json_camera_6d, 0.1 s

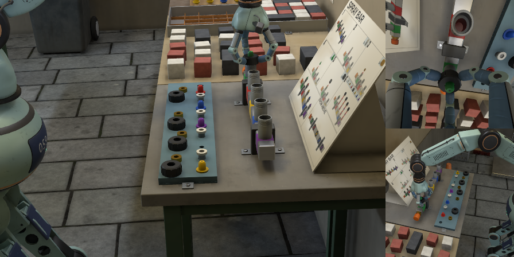R 153 -177 1689, 5 91 42, -94 -10 33, 39, tips 0 -27 133, 23 13 133, -25 15 133. Base. Camera 647, -4 -91 -41
{"arm": {"position": [0.153, -0.177, 1.689], "rotation": [-0.343, 0.412, -0.844, -0.938, -0.103, 0.330], "gripper": 0.039, "thumb": [0.000, -0.027, 0.133], "index": [0.023, 0.013, 0.133], "middle": [-0.025, 0.015, 0.133]}, "base": [0.000, 0.000, 0.000]}

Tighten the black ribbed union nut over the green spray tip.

{"arm": {"position": [0.153, -0.177, 1.689], "rotation": [-0.734, 0.319, -0.600, -0.677, -0.276, 0.682], "gripper": 0.023, "thumb": [0.000, -0.020, 0.129], "index": [0.013, 0.008, 0.127], "middle": [-0.014, 0.008, 0.127]}, "base": [0.000, 0.000, 0.000]}
